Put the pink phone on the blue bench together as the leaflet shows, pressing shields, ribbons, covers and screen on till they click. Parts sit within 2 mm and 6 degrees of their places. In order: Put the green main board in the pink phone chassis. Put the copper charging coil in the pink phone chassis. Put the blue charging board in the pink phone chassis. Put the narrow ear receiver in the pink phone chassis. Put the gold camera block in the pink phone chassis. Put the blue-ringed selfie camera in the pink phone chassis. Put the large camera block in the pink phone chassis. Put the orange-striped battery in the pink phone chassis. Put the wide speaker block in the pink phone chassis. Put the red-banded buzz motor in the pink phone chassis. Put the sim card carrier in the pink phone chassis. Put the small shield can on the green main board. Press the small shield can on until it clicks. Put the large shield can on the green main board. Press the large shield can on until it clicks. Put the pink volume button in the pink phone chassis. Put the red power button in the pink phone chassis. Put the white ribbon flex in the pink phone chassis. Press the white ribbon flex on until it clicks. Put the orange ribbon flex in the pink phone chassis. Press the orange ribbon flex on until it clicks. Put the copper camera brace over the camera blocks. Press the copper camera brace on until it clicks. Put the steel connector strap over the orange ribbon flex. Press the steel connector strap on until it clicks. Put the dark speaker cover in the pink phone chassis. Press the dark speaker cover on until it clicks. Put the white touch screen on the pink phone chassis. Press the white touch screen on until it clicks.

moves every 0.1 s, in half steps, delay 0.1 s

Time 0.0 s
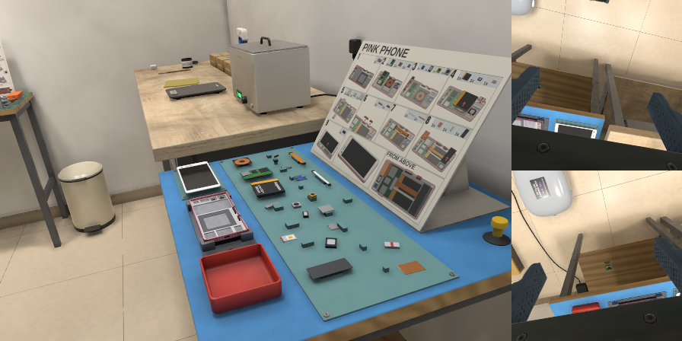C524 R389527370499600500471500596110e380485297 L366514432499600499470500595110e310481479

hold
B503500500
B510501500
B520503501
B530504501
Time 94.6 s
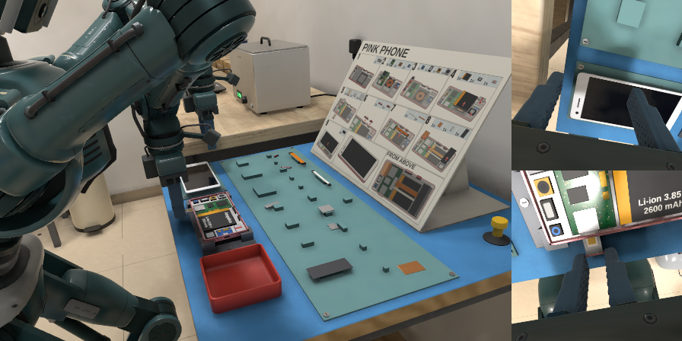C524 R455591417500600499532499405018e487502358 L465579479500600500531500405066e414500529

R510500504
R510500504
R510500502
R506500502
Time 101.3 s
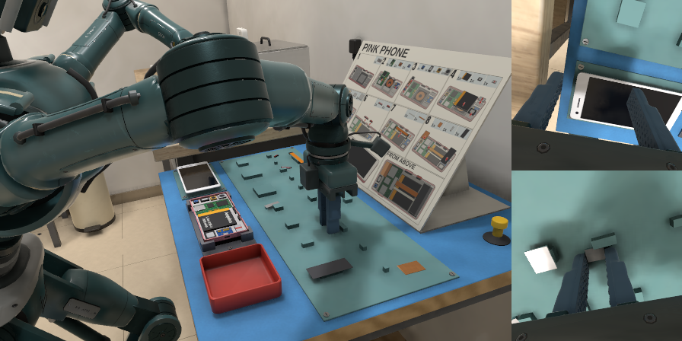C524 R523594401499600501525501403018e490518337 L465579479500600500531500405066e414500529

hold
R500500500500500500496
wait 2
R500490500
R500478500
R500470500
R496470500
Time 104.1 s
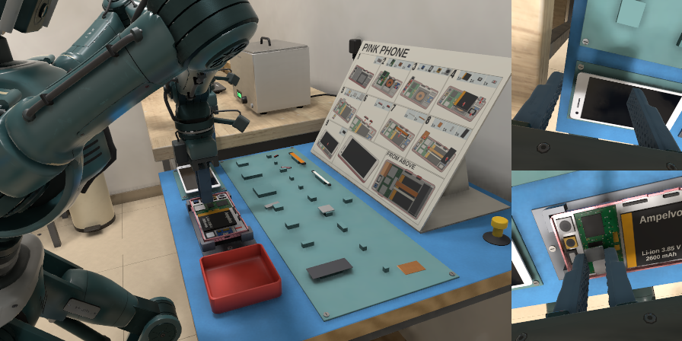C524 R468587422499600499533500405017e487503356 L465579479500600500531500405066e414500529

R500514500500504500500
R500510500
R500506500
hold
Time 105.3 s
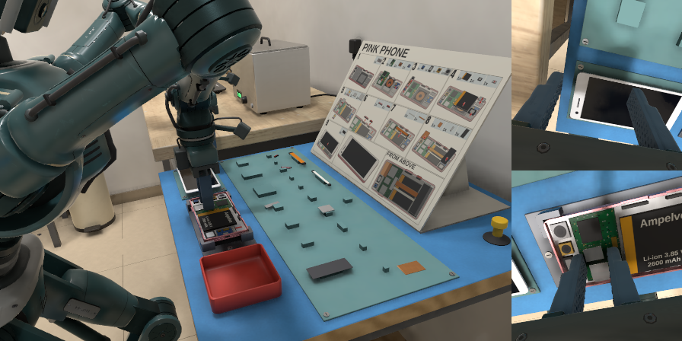C524 R468590422499600499531500405022e488504356 L465579479500600500531500405066e414500529

R500492500
R500488500
R500486500
R500490500
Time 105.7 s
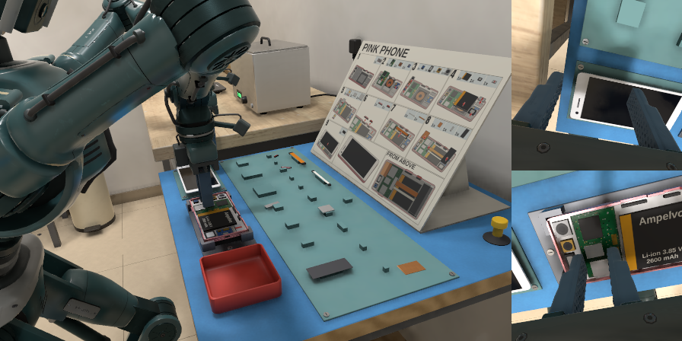C524 R468588422499600499531500405022e488504356 L465579479500600500531500405066e414500529

hold
hold
R500500500500500500477
hold
hold
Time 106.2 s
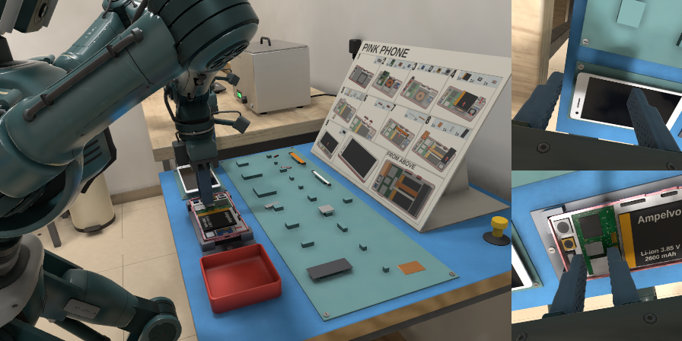C524 R468587422499600499531500405014e487503356 L465579479500600500531500405066e414500529

hold
hold
hold
R500502500
R504508504
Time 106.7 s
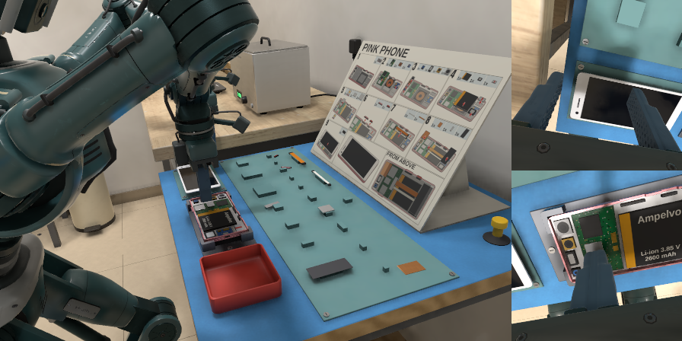C524 R468587422499600499531500405000e487503356 L465579479500600500531500405066e414500529

R508514506
R508514504
R502512500
hold
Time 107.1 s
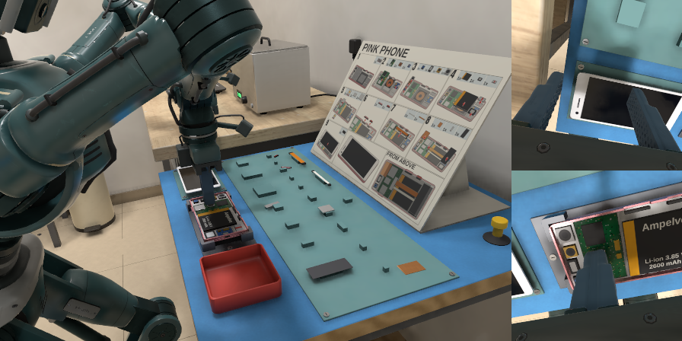C524 R469590423499600499531500405000e488504357 L465579479500600500531500405066e414500529

hold
R500504500
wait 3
R500506500
R500512500
R500518500
R500524498
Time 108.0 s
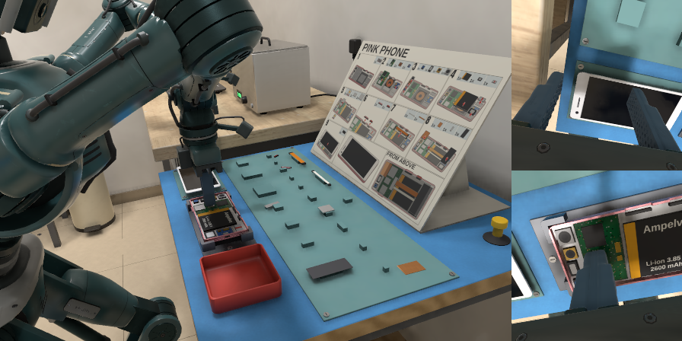C524 R469590423499600499531500405000e488505357 L465579479500600500531500405066e414500529

R500526500
hold
hold
R500514500
R498506500
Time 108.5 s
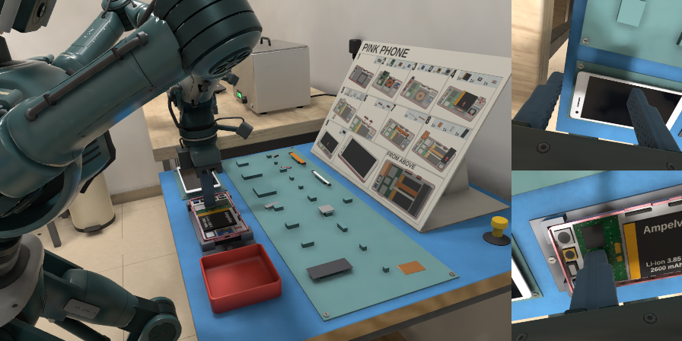C524 R469590423500600499531500405000e488505357 L464579479500600500531500405066e414500529

R498504500
hold
hold
hold
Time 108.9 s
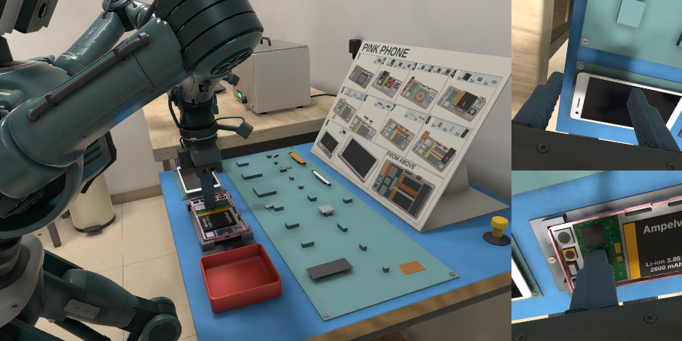C524 R469590423499600499531499405000e488505357 L465579479500600500531500405066e414500529

R500498500
R500494500
R500488500
R502484500
R518480496500490500500
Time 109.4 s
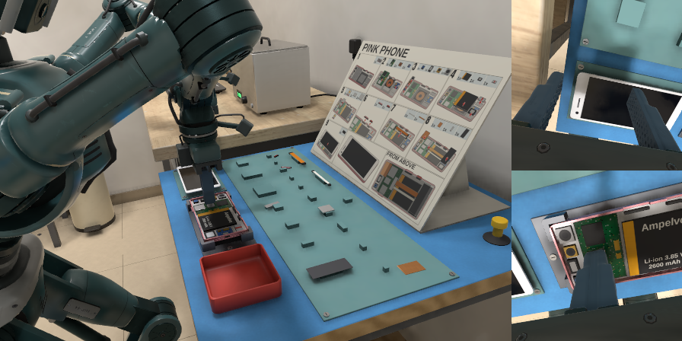C524 R469588423499600499531500405000e488504356 L465579479500600500531500405066e414500529

R538476492500474500531
R564478489500454500500
R584484485500436500500
R592490483500428500500
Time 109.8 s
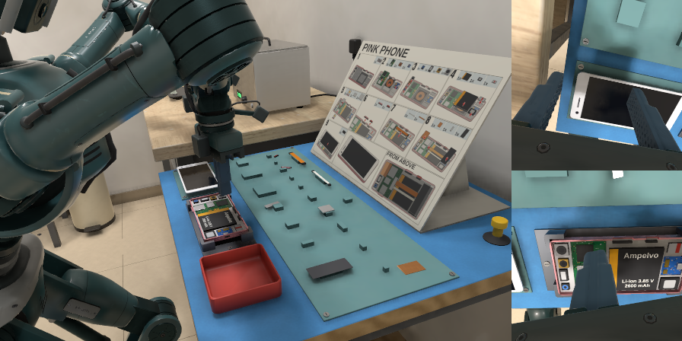C524 R479584421499600499554500416000e488506351 L465579479500600500531500405066e414500529

R596496483500426498500
R594502483498426498500e508526488
R592506483498426500500e508524492
R592510483500426500500e508526496
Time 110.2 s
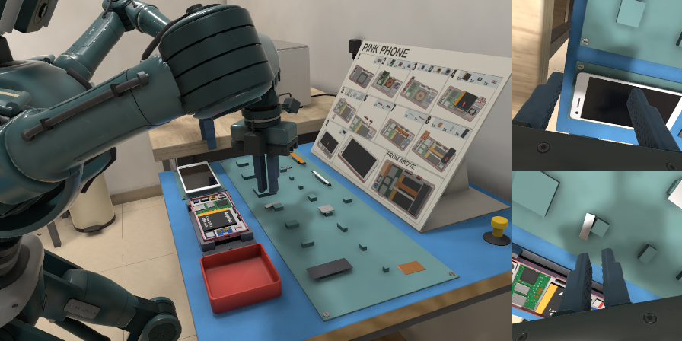C524 R500583417499600499591500458016e490513345 L465579479500600500531500405066e414500529

R590512485500426498500
R580516485500428498500
R566518489500434500500
R546516492500452500500
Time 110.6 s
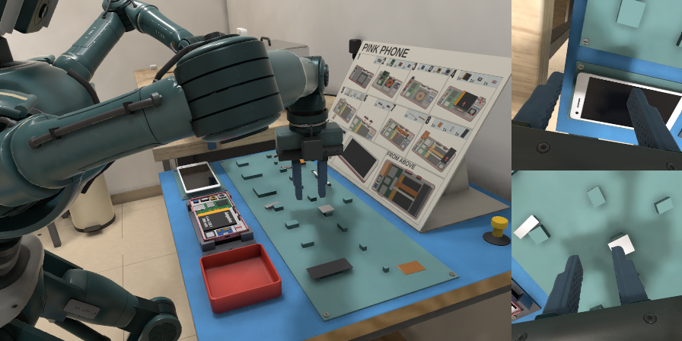C524 R519586414499600500599501511031e492519345 L465579479500600500531500405066e414500529

R526510496500472498500
R512504500500486498500
hold
hold
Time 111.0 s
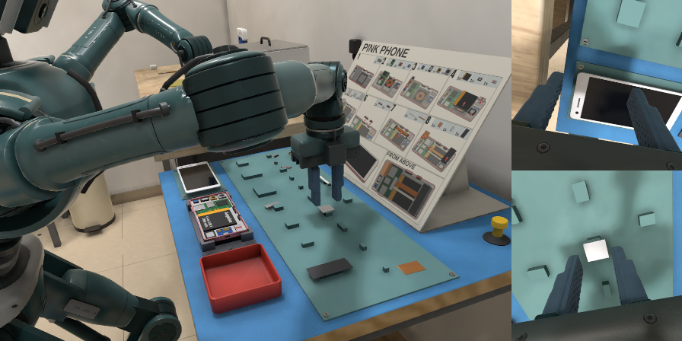C524 R524588413500600500595500530031e493522346 L465579479500600500531500405066e414500529

R498500500
R498502500
R500510500
R500518500
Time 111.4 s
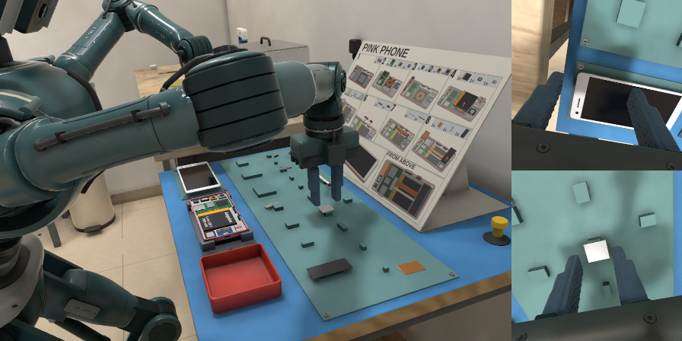C524 R524588414500600500595500530031e493522346 L465579479500600500531500405066e414500529

R500518500
R498514500502500502500
R500510500
R500506500500500500500
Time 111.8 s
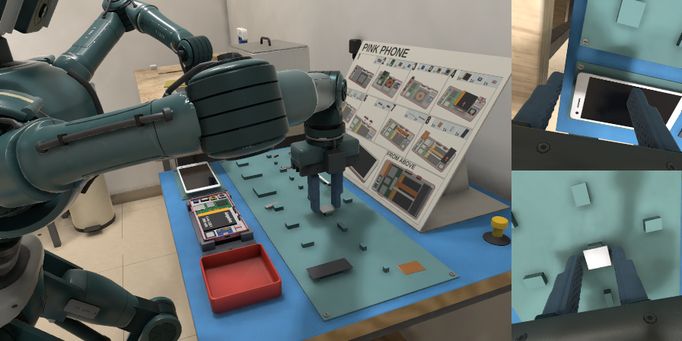C524 R524592414499600500595501530031e494524346 L465579479500600500531500405066e414500529

R500504500
hold
hold
R500500500500500500496
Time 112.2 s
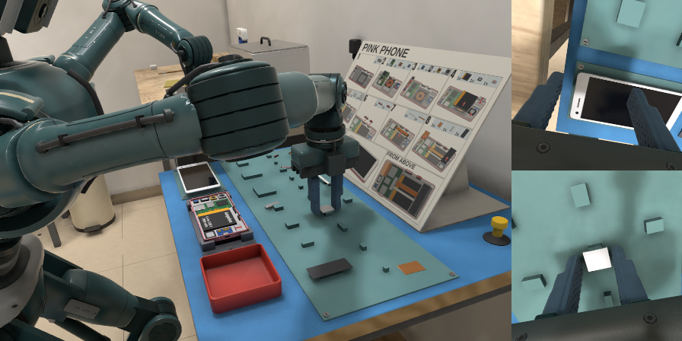C524 R524592414499600500595501530031e494525346 L465579479500600500531500405066e414500529

hold
R500500500500500500496
hold
R500500500500500500496
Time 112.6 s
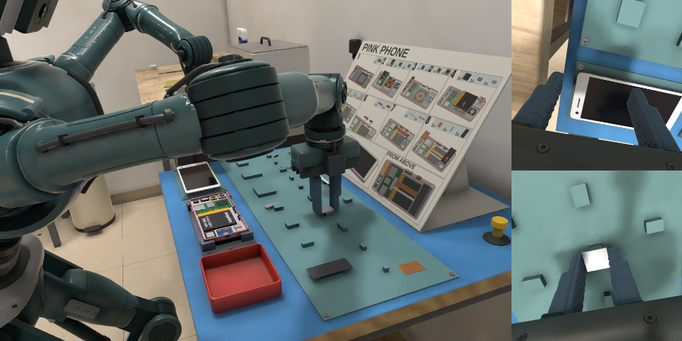C524 R524592414499600500595501530024e494525346 L465579479500600500531500405066e414500529

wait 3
R500482500
R498466500
R482462504
R460466508
